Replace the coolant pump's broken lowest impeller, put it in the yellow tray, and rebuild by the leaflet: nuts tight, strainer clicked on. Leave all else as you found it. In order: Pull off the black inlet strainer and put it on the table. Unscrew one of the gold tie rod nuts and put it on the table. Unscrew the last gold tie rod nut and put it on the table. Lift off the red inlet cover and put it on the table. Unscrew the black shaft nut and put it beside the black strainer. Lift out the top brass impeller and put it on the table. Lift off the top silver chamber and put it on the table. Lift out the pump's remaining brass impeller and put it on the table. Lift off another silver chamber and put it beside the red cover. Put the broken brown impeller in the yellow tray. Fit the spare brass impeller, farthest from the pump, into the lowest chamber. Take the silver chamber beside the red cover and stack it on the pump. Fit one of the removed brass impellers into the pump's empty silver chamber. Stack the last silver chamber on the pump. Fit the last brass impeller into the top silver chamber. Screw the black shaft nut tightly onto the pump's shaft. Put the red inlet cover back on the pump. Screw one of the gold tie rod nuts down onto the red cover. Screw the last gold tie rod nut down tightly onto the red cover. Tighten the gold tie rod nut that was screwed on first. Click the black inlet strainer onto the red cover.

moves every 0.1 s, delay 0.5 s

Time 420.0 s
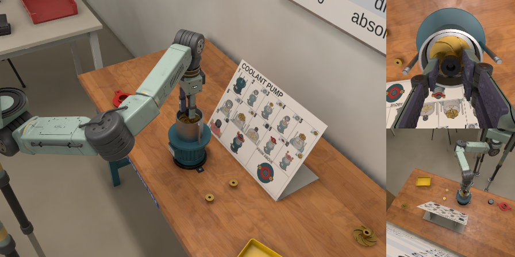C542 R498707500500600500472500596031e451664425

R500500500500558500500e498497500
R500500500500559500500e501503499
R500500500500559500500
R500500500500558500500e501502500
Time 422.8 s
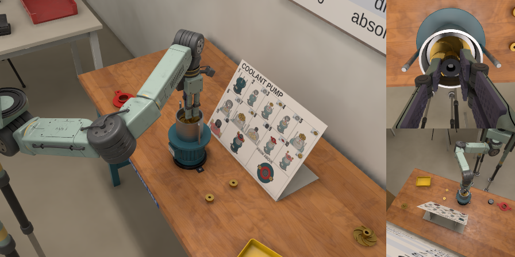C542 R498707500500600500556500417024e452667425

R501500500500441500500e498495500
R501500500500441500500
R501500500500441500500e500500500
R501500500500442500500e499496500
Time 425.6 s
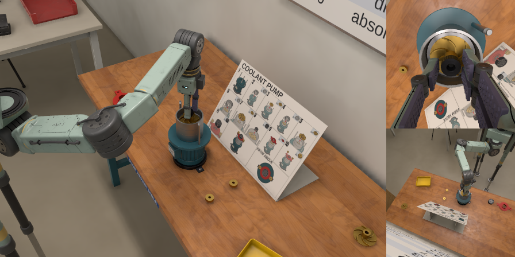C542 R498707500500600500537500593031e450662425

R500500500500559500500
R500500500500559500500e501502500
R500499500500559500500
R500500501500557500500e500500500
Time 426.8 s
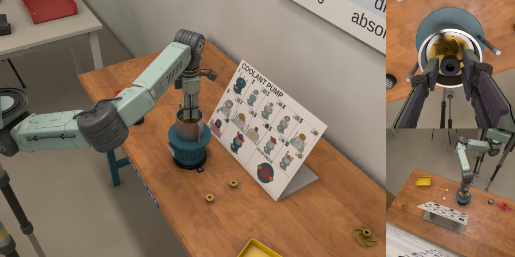C542 R498707500500600500509500400031e448657425

R500500500500558500500
R500499500500553500484
R499500500500533500500
R500500500
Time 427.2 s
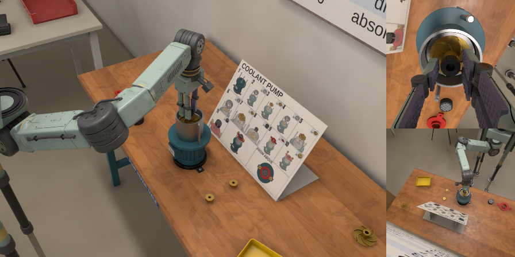C542 R498707500500600500429500430031e448657425

hold
hold
hold
hold
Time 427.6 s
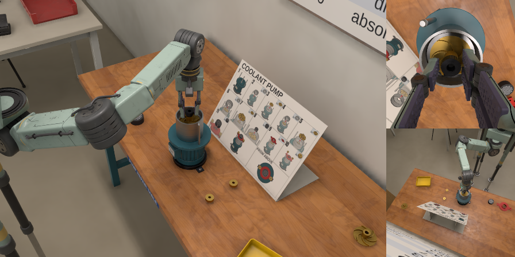C542 R498707500500600500400500509031e447655426

hold
hold
hold
R500500500500476500500
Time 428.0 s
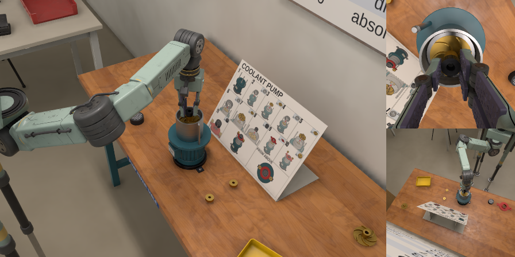C542 R498707500500600500402500519024e447654426

R500500500500451500500
R500500500500441500500e508518498
R500500500500441500500
R500500500500443500500
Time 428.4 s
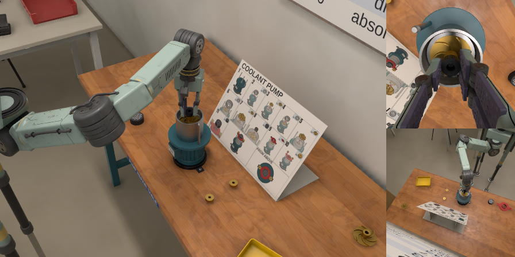C542 R498707500500600500402500519024e447654426

R500500500500442500500
R500500500500442500500
R500500499500443500500
R500500499500442500500
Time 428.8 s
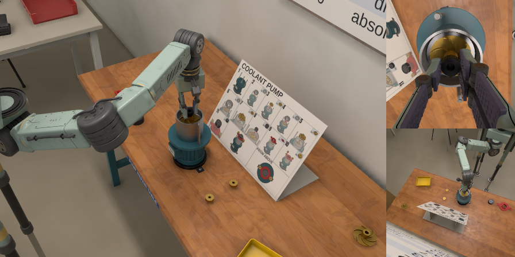C542 R498707500500600500408500460024e449659425

R500500500500442500500e502505501
R500500500500441500500e500499501
R500500500500442500500
R500500500500442500500e500498501
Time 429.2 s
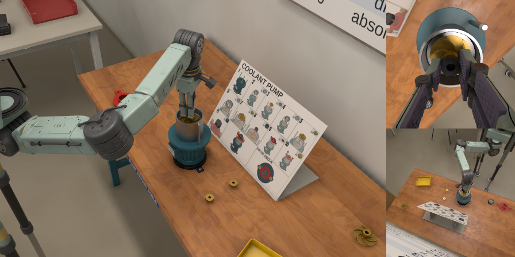C542 R498707500500600500473500404024e451664425

R501500500500442500500e499496500
R501500500500442500500
R501500500500442500500e500501500
R500500500500441500500e498497499
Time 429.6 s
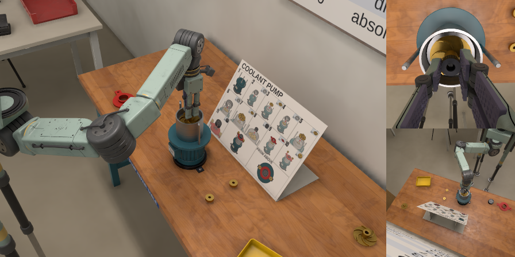C542 R498707500500600500557500418024e452667425

R500500500500442500500
R500500500500441500500e501502500
R500500500500442500500e498496499
R500500500500443500500
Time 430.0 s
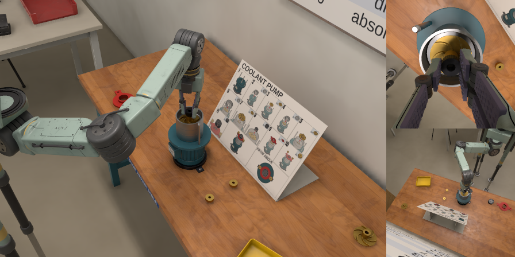C542 R498707500500600500600500493024e452667425

R500500500500442500500e501504500
R500500500500442500500e499497500
R500500500500441500500
R500500500500442500500
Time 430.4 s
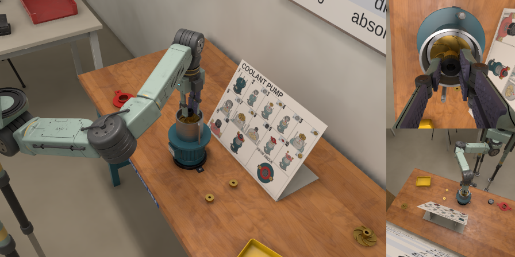C542 R498707500500600500567500574024e452667425

R500500500500447500500
R500497500500467500500
R500495500
hold
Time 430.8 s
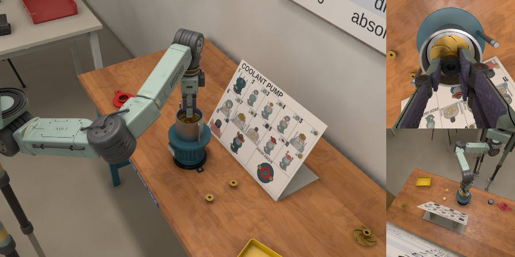C542 R498706500500600500485500599024e452667425

hold
hold
R500489500
R498479503500504500500
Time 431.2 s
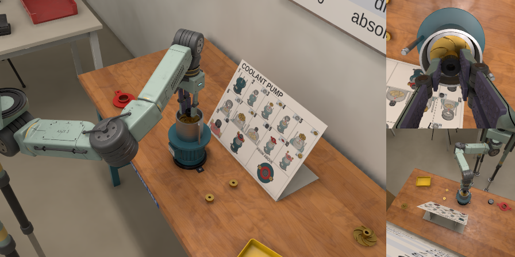C542 R498706500500600500423500564024e453670425

R490480516500517500500
R482486529500531500500
R476495539500542500500e501481521
R473504542500546501500e501483523
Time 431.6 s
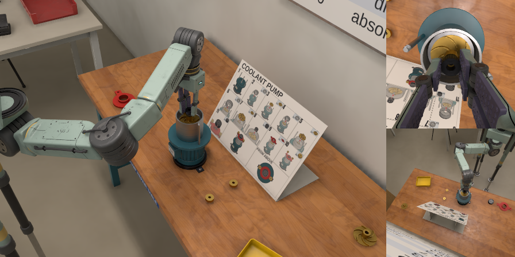C542 R498705500500600500422500563024e453670425

R473512542500547501500
R474518541501547500500
R476523538501544500500
R476528537501542500500e507505523
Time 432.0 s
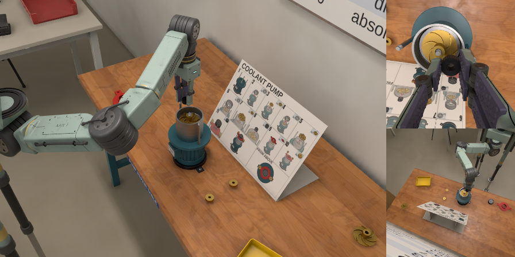C542 R494697507500600500441500581024e453664431

R478533534500538500500e510515523
R481537531500535500500e508514522
R483541526501530500500e506512518
R485544523501526500500
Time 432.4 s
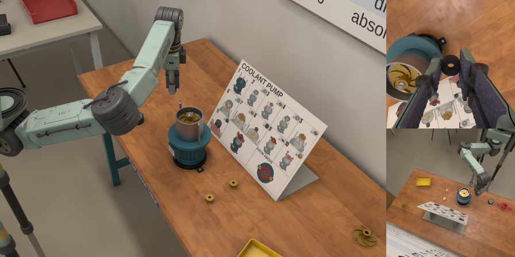C542 R482702525500600499507501600024e454658441

R488547518501520500500
R492549513501516499500
R495548509501511500500
R496545506500506500500
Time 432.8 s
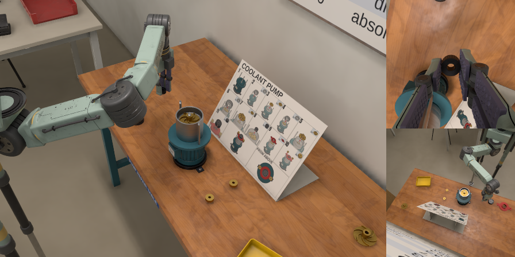C542 R472716540500600499562501579024e457661452

R498538502
R499531500
R501523499501501500500
R500517499
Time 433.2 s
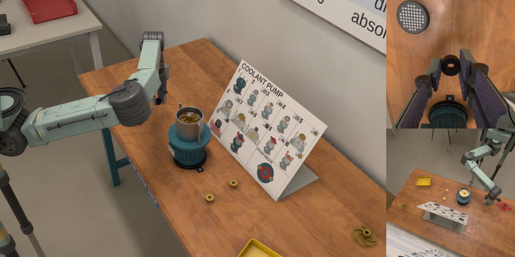C542 R467737548500600500584500555024e460668459

R500508500
hold
hold
R500500500
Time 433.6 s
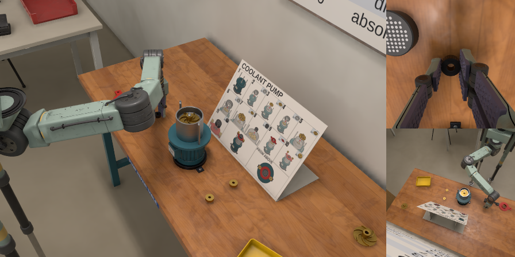C542 R466754550500600499586500550024e461677462

hold
hold
hold
R500500500500500500511
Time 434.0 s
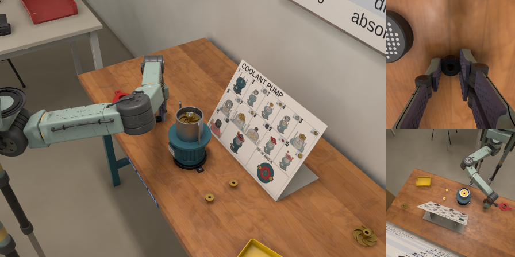C542 R466758550500600500587500549024e462679461

hold
hold
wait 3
R500495500
R500483500
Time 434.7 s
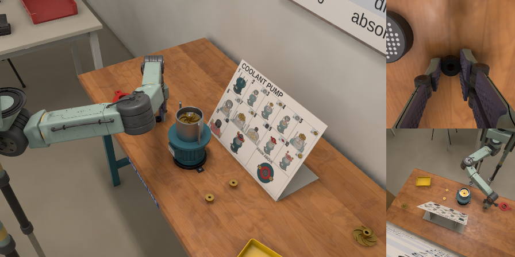C542 R466758550500600500587500549028e462679461

R501469499500500500497
R503457496
R505451491
R509448486
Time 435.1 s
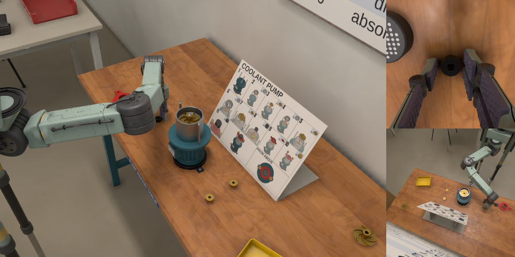C542 R466758550500600500587500549035e462679461

R512451482
R514454478
R516458474500499500500e494488480
R519460470e497499478
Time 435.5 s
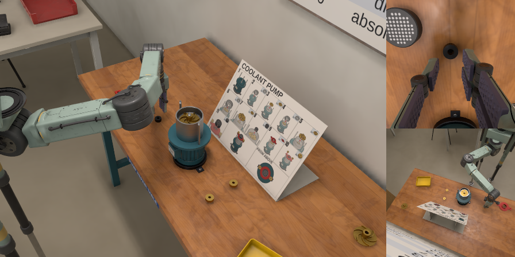C542 R467743549500600500587500549032e461672459

R521464468e496498479
R523466465e493492479
R524469463
R525474461
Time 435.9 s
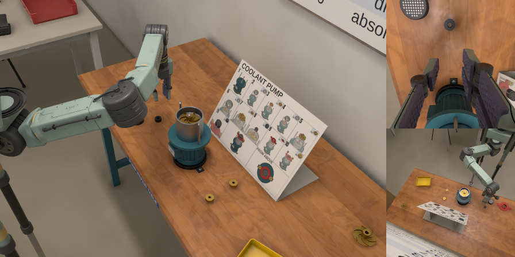C542 R472721540500600500587500550032e457662452

R527479459
R527486459499499500500
R525496461
R519510470
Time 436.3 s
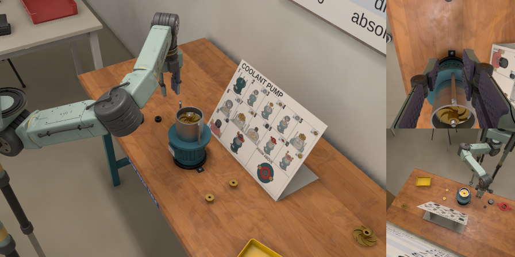C542 R482705525500600501586499550032e455660441

R512521481
R506527491e499507491
R501527499e500504495
R500522500
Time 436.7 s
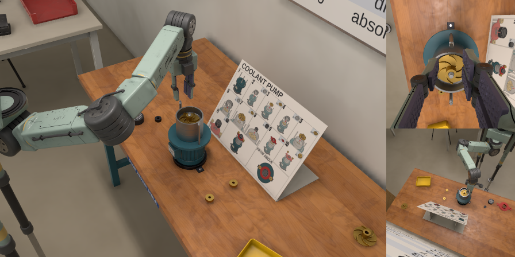C542 R493697507500600501586500551032e451658431

R500516500
hold
hold
R500500500500500500480
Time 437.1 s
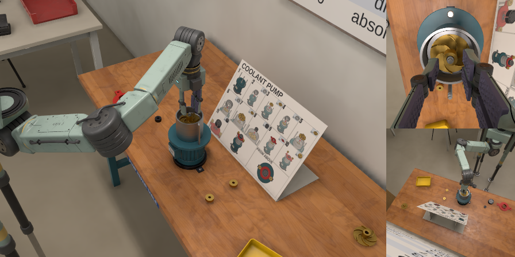C542 R498706500500600500586500551032e450662425

R500500500
hold
hold
hold
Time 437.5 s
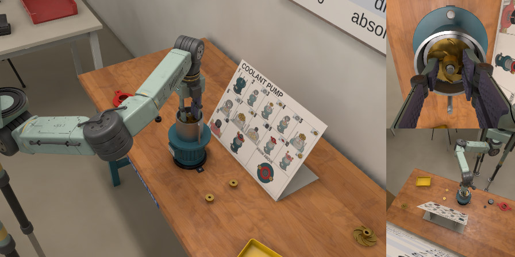C542 R498712500500600500586500551032e451664424

hold
hold
hold
hold
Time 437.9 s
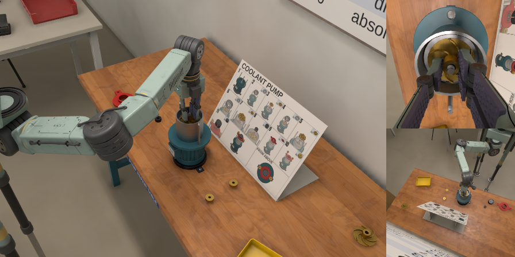C542 R498712500500600500586500551021e451664424

hold
R500486500
R500471500
R500465501
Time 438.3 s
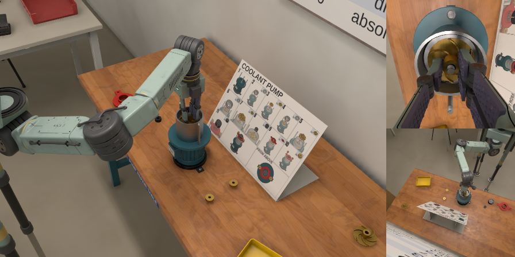C542 R498712500500600500586500551020e451664424

R502467498
R511474485
R520484470
R527494460
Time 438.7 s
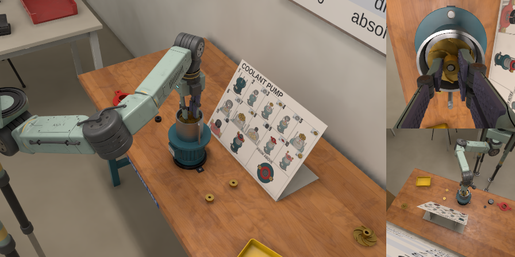C542 R498708500500600500586500551020e451663424

R530503456
R530510456500501500500
R529516458
R529521458
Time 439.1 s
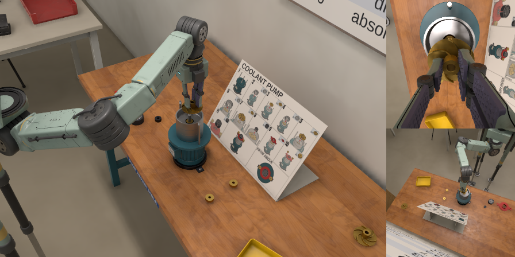C542 R501695496500600500586500551020e449657426

R527525461
R525531463
R524536466
R521539470499501499500
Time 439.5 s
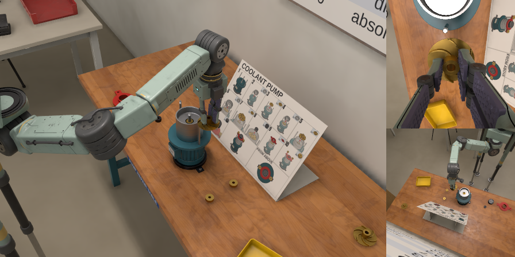C542 R514697477499600501586500550020e448660421

R518543475
R515548478
R512550483
R508551489
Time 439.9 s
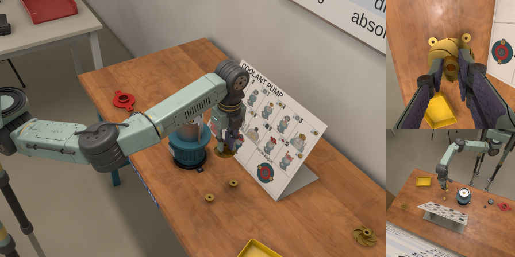C542 R526710460499600501586500550020e449667418

R505549493
R503541497
R501533500
R500525501
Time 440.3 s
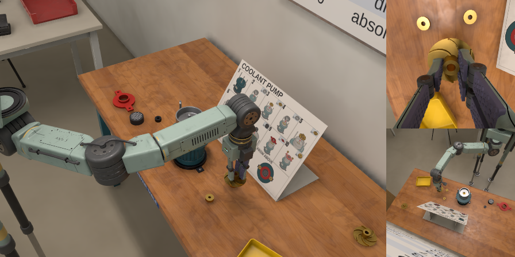C542 R534729449499600500587501549020e450676416

R499518500
R499509500
hold
hold
